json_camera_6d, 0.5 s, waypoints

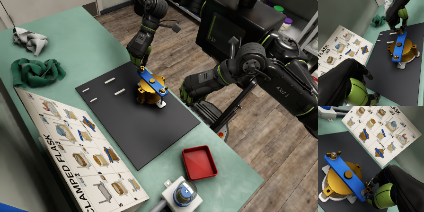R -70 -162 827, -7 56 83, -57 66 -49, 2, tips 16 36 125, 16 61 126, 7 45 64, -10 42 57, -22 41 52. L 106 -23 662, -7 57 82, 100 9 2, 20, tips 15 -22 124, 15 -71 126, 6 -43 74, -10 -41 66, -22 -39 60. Base. Camera 1618, 7 -57 -82
{"right": {"position": [-0.070, -0.162, 0.827], "rotation": [0.821, 0.502, -0.272, -0.566, 0.659, -0.495], "gripper": 0.002, "thumb": [0.016, 0.036, 0.125], "index": [0.016, 0.061, 0.126], "middle": [0.007, 0.045, 0.064], "ring": [-0.010, 0.042, 0.057], "little": [-0.022, 0.041, 0.052]}, "left": {"position": [0.106, -0.023, 0.662], "rotation": [0.065, -0.814, 0.577, 0.995, 0.095, 0.022], "gripper": 0.020, "thumb": [0.015, -0.022, 0.124], "index": [0.015, -0.071, 0.126], "middle": [0.006, -0.043, 0.074], "ring": [-0.010, -0.041, 0.066], "little": [-0.022, -0.039, 0.060]}, "base": [0.000, 0.000, 0.000]}

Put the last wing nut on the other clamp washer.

{"right": {"position": [-0.070, -0.158, 0.832], "rotation": [0.821, 0.501, -0.272, -0.566, 0.660, -0.494], "gripper": 0.000, "thumb": [0.017, 0.045, 0.122], "index": [0.017, 0.052, 0.123], "middle": [0.007, 0.045, 0.065], "ring": [-0.010, 0.042, 0.056], "little": [-0.021, 0.041, 0.052]}, "left": {"position": [0.106, -0.023, 0.662], "rotation": [0.065, -0.814, 0.578, 0.995, 0.095, 0.022], "gripper": 0.020, "thumb": [0.016, -0.023, 0.125], "index": [0.015, -0.071, 0.126], "middle": [0.006, -0.044, 0.074], "ring": [-0.010, -0.040, 0.065], "little": [-0.021, -0.039, 0.059]}, "base": [0.000, 0.000, 0.000]}
